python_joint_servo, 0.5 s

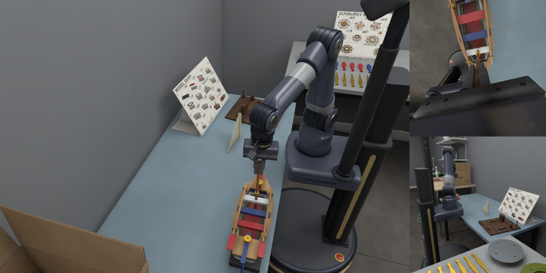R joints -60 22 85 1 71 146, 271 370 1027, -1 2 -100, 100 6 -1, 9. Torso joints 478. Base. Camera 234 1110 1788, 23 -74 -64, -97 -26 -4
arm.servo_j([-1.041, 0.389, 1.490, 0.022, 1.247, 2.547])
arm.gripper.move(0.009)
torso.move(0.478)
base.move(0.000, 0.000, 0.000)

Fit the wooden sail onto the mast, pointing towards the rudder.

arm.servo_j([-1.041, 0.390, 1.494, 0.023, 1.242, 2.546])
arm.gripper.move(0.036)
